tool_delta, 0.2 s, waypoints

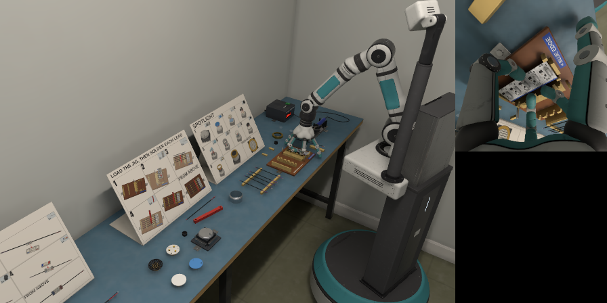R 383 1080 1713, -9 99 -9, -59 -12 -80, 37, tips 0 -28 133, 98 -32 141, 14 20 132, -15 21 132, -97 -32 141. Base. Camera 1105, 1 53 84, 100 -1 0

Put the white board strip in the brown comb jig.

R500500500500500500504t500498500i500500500m502502500r499501500l500500500 B500500500
